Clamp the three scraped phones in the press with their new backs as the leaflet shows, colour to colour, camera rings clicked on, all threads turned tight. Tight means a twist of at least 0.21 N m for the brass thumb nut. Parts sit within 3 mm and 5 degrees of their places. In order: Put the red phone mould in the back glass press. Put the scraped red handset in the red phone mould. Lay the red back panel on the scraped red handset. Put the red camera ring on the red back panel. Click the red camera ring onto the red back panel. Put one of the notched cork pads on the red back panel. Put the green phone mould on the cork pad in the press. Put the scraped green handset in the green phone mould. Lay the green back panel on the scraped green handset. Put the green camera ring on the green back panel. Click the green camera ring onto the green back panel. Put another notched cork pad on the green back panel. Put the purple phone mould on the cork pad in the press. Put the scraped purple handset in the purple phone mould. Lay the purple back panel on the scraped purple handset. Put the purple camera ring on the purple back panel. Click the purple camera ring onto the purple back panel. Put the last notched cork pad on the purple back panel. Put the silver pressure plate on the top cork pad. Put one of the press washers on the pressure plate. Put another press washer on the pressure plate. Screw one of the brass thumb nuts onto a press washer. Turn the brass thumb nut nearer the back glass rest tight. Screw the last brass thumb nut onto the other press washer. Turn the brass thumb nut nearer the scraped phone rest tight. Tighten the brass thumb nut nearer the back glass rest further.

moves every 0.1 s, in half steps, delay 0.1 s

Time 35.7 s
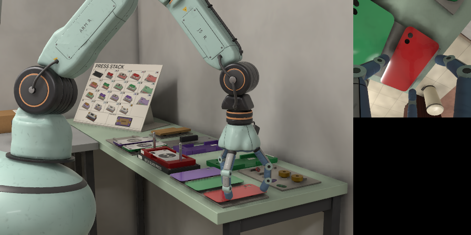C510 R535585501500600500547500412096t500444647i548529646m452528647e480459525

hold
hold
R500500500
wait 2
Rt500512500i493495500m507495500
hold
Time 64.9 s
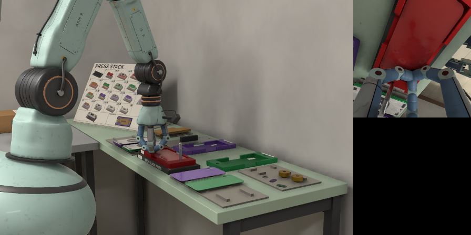C510 R479586588500600500411500454000t500495631i505503632m495503632e449447560

R500532500
Rm526484470
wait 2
R500510500
R500488500
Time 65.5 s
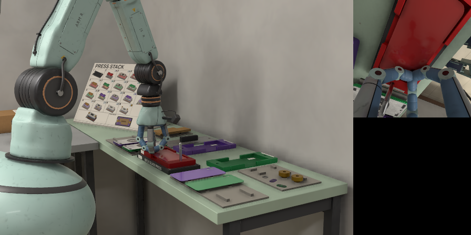C510 R479586588500600500411500454000t500495631i505503631m495503631e449447560

R500466500m526485469
R499448497
R499444497
R500444500m526484468
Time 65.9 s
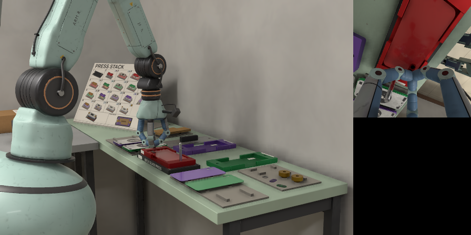C510 R479580588500600500411500454000t500495632i505503632m495503632e445444556

R501450503
R501456503
R500474500t500519482i475486471m525486471
Rt500516486i478488477m521488477
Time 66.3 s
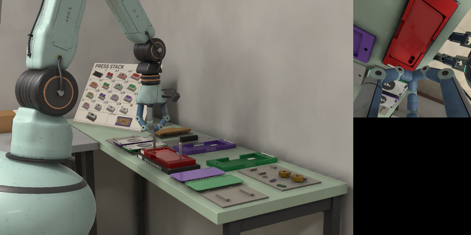C510 R479569588500600500411500454000t500495632i505503632m495503632e438440549

R500500500t500512490i482491483m517491483
Rt500508493i487494488m513494488
R499498502499502502500t500505495i490496491m510496491
R502492511499514502500t500495502i501502501m499502501
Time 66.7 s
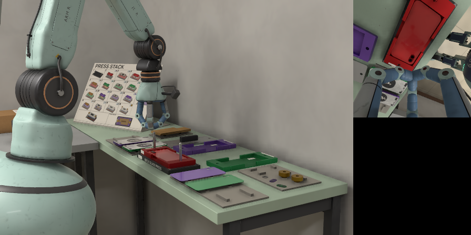C510 R479568588500600500411500454000t500494632i505503632m495504632e437440549

R505486523500530500500t500468514i525515513m475515513
R506488536500544500500t500456516i541525514m461524514
R507494545500552500500t500456510i540523511m460523511
R508498548500556500500t500475502
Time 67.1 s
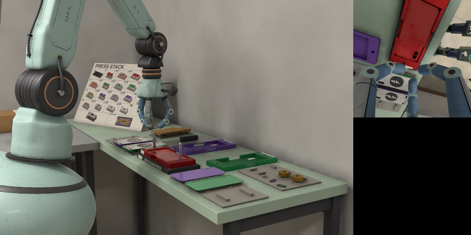C510 R480566593500600499404499473046t500467644i525516644m475516643e438441550

R507500547500556500500i510505500m489506500
R505500544500558500500t500498499m497501499
R507502541500556500500m499500500
R507502541500556500500i500499500m500499500
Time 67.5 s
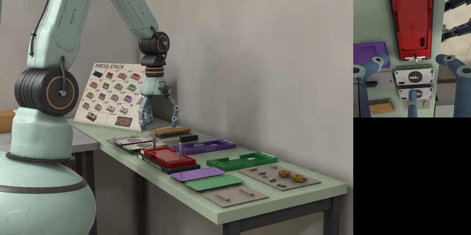C510 R482565603500600499401500516099t500442647i549529647m451530646e441443555

R507500541501558498500
R506500538501558498500
R506500536502556501500t500501500i499499500m501499500
R506500536502558501500
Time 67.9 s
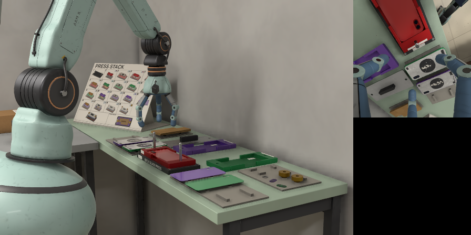C510 R483565612500600499417501556099t500443646i550529647m451529646e444445560

R506500536500556500500
R506500536500556500500
R504500536500556500500
R504500536500556500500
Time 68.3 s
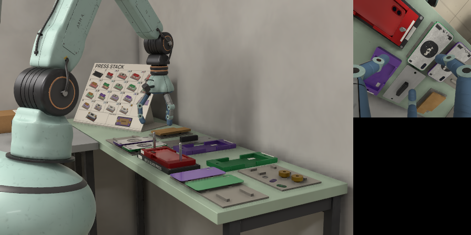C510 R485565620500600499448501585097t500444646i549528647m451528646e446448565

R505500534500558500500
R507500534500558500500
R507500534501556498500
R505500534501556498500
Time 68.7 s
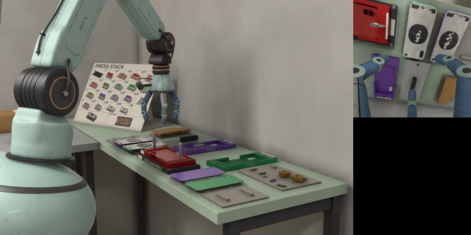C510 R486565627500600499489501599097t500444646i549528647m451528646e448451569

R505500534502558501500
R505500534502558501500
R505502534500556500500
R505500534500556500500
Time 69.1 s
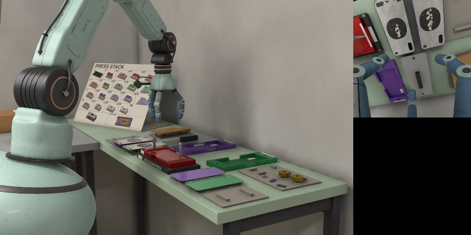C510 R487565635500600499532501595097t500444646i549528647m451528646e449454574

R504500536500558500500
R505500534500558500500
R507502534501556498500
R507500534501556498500
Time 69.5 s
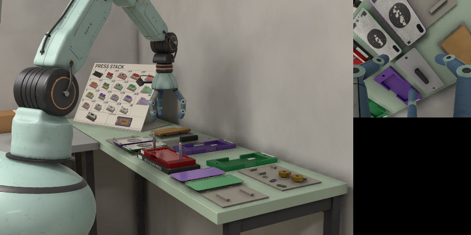C510 R488565642499600499569501572097t500444646i549528647m451528646e451458579

R504502536500556500500
R504502536500556500500
R506504536500556500500
R506506536503558499500
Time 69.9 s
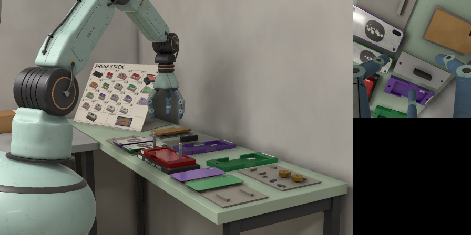C510 R489566649500600498591501542097t500444646i549528647m451528646e452462583

R506508536503558499500
R506510536500556500500
R506512538500556500500
R506514538500558500500
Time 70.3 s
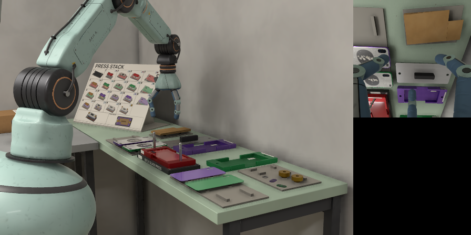C510 R491567658500600499600500495097t500444646i549528647m451528646e454468589

R506516538501556498500
R506520538501556498500
R507524539500556500500
R507526539500556500500
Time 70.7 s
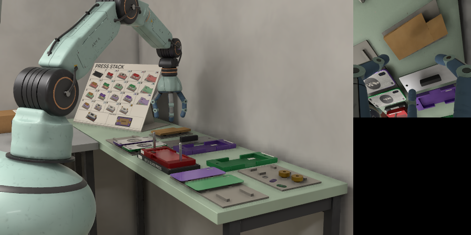C510 R492570665500600499591500458097t500444646i549528647m451528646e456476595

R507530541501556498500
R506530538501544498500
R506528536502530501500
R505518523502516501500
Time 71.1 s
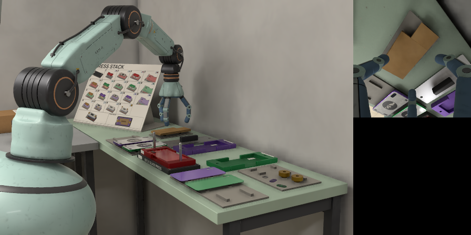C510 R494577675500600498564499423097t500444646i549528647m451528646e457487602

R500508511
hold
R500500500
hold
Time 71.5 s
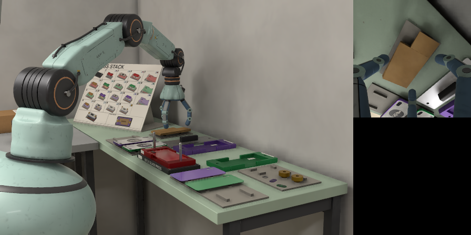C510 R494580678500600499558499418097t500444646i549528647m451528646e458492604

hold
R502510501
R503520499
R501524498
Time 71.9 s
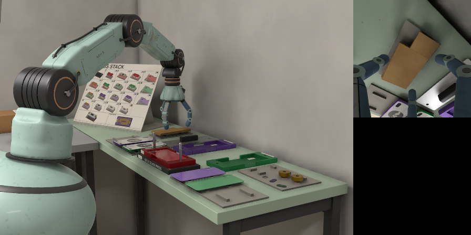C510 R494580678500600499558500419097t500444646i549528647m451528646e458492604

R500520500
R500512500
R500504500501502498500
hold
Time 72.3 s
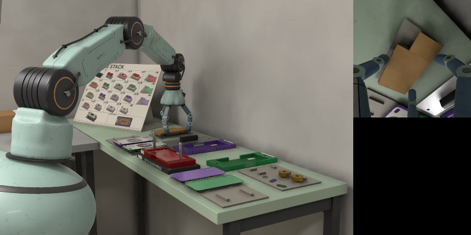C510 R494585678500600499558499418097t500444646i549528647m451528646e459494605

hold
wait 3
Rt500511500i493496500m507496500
hold
Rt500510500i493496500m507496500
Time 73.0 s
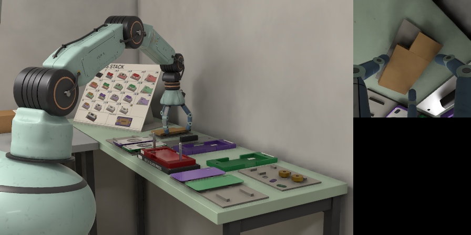C510 R494585678500600499557499418096t500444646i549528647m452528646e458493604

Rt500510499i493496499m507495499
Rt500511499i493496500m507495500
Rt500511498i493495499m506494499
Ri494493499m505493499
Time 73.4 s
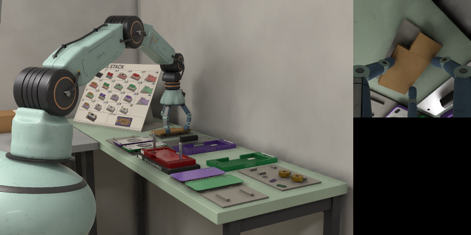C510 R494584678500600500557499418078t500455646i541525647m459525646e458493604

Rt500511498i496492499m504492499
Ri498493499m503492499
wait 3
R500494500
R500482500
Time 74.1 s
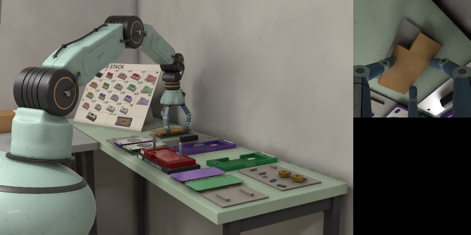C510 R494584678500600500557500418075t500455646i538525646m462525646e458493604

R500468500
R500460500
R500458500
R500464500
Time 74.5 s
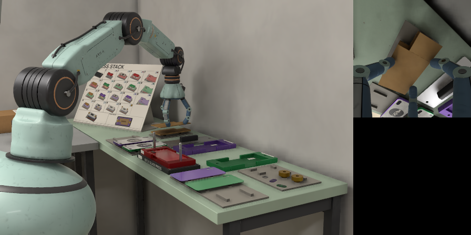C510 R494577678500600499557499418075t500455646i538525646m462525646e458490603

R500478500
R500492500
hold
hold
R501492475498494499500
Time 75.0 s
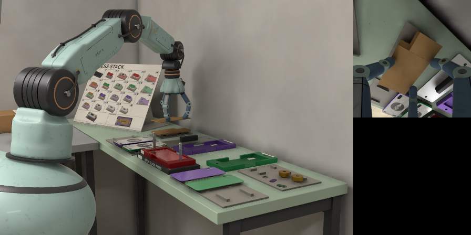C510 R494573678500600499557499418075t500455646i538525646m462525646e457489603

R500480447498486499500
R499468425500478500500
R500466411500468500500
R500468404500460500500
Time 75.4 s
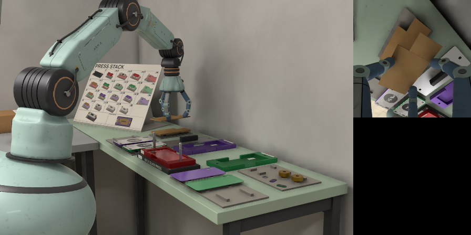C510 R494570668501600499565499424075t500455646i538525646m462525646e456477596

R500472400501456498500
R498478397499454497500
R498484397498452499500
R500490398498448499500
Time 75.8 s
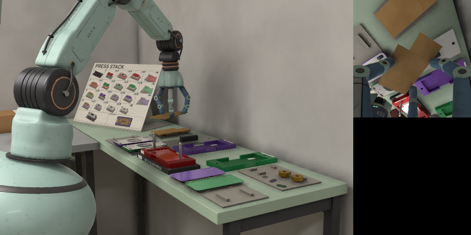C510 R494564649502600501584499445075t500455646i538525646m462525646e453460580

R500496398496448499500
R498500397497448497500
R498500397499450497500
R499500396496450499500
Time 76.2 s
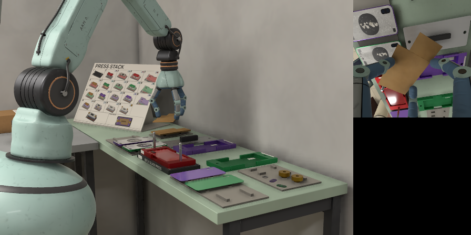C510 R494562624503600501599497486075t500455646i538525646m462525646e449450567

R500500398496452499500
R500500400497454497500
R500500400497456497500
R499500408496462499500
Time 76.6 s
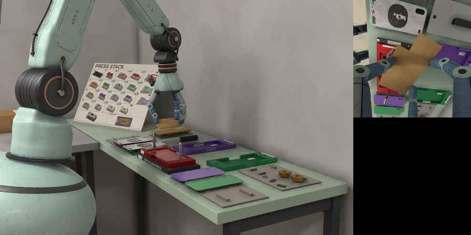C510 R494562601505600502597495522075t500455646i538525646m462525646e443443554

R500504422496470499500
R501512443498480499500
R499526461498488499500
R501544479498494499500
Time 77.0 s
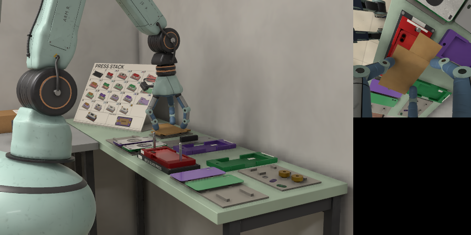C510 R493564584505600502590494544075t500455646i538525646m462525646e439440548

R501558492
R501560498
R500550500
R500530500
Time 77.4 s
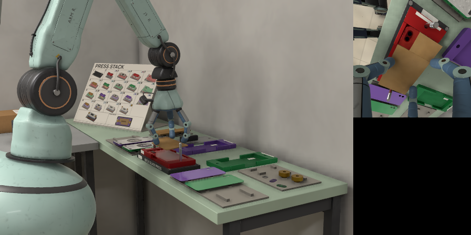C510 R493575582505600501588495546075t500455646i538525646m462525646e445443552

R500512500
hold
hold
R500500500
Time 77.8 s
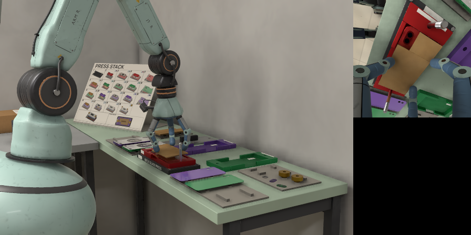C510 R493579581505600501589495546075t500455646i538525646m462525646e448445554

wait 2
R501502498499498502500
R499506497501498503500
R501508498
R501508498
R500510500
